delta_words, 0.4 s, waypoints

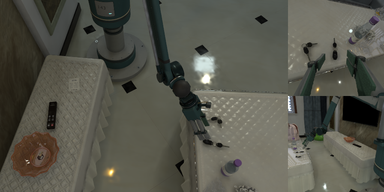R 342 1178 468, 51 78 -38, -30 -25 -92, 84. Camera 1288, 1 87 50, 100 -1 0

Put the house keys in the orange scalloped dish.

R right 36 down 55 near 26 tipnear 1 ccw 1 close 35
